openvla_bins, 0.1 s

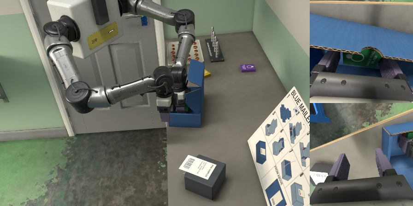R 50 44 1312, 10 80 59, 20 -60 77, 59. L 133 16 1507, 21 80 57, 18 -60 78, 87. Base. Camera 1776, -11 -80 -59

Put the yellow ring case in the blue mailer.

128 128 128 128 128 128 161 126 121 123 128 128 128 236 128 128 128
